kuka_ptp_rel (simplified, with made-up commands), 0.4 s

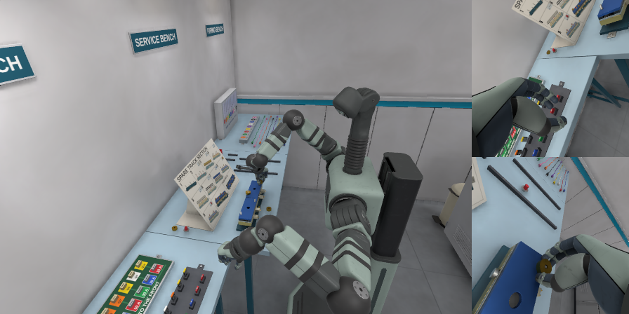R joints 138 -6 31 101 71 -47 85, 439 -197 85, 0 0 -100, -27 -96 0, 17, tips 11 23 104, 20 54 106, 4 53 105, -9 36 47. L joints 146 84 63 112 78 -14 -83, 428 374 152, 0 0 -100, -90 43 0, 24, tips 13 -21 104, 19 -57 105, 5 -57 105, -8 -34 55. Torso joints 672. Base. Camera 234 893 842, 26 -84 -48, -96 -26 -6

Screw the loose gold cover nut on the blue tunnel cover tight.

R: PTP_REL {A1 5.82, A2 2.56, A3 2.19, A4 12.57, A5 -6.98, A6 15.05, A7 -8.79}
R: GRIP(20.2)
R: SET_thumb({thumb_x -1.9, thumb_y -10.2, thumb_z 1.4})
R: SET_index({index_x 1.3, index_y 7.2, index_z 1.4})
R: SET_middle({middle_x -0.1, middle_y 5.3, middle_z 1.3})
L: PTP_REL {A1 0.10, A2 0.10, A3 0.06, A4 0.13, A5 0.13, A6 0.00, A7 0.04}
L: GRIP(23.9)
